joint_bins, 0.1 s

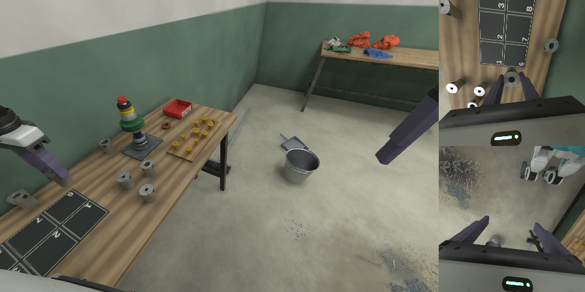R joints 135 58 -110 105 -63 102 -135, 400 -299 326, 0 0 -100, 0 100 0, 128. L joints 78 96 -77 98 91 -90 2, 338 561 140, 0 0 -100, 0 100 0, 44. Torso joints 365. Base. Camera 151 17 537, 70 15 -70, 21 -98 0

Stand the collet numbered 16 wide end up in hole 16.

128 128 128 128 128 128 128 255 128 128 128 128 128 128 128 67 128 121 128 132
